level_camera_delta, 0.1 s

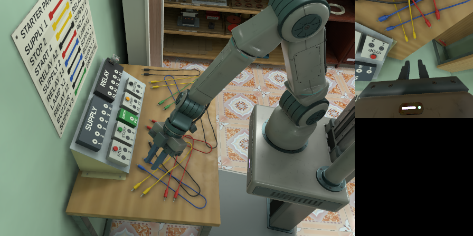R -37 740 428, -48 77 -42, 66 0 -75, 22. Base. Camera 1692, 4 77 64, 100 -6 0

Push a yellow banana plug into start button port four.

R490550486496495506500 B500500500
